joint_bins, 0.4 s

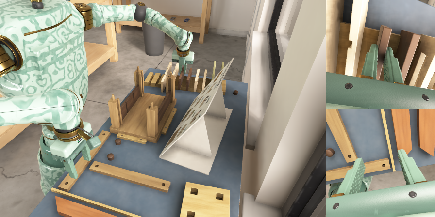R joints 123 72 -120 117 -117 97 13, 421 -362 155, 0 -1 -100, -1 -100 1, 56. L joints 93 58 -100 83 108 -98 -27, 525 439 67, -2 21 -98, 100 8 0, 11. Torso joints 293. Base. Camera 774 -705 682, -24 76 -60, 95 30 0

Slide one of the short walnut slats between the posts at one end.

128 128 128 128 128 128 128 129 148 134 133 142 147 100 130 1 128 128 128 128
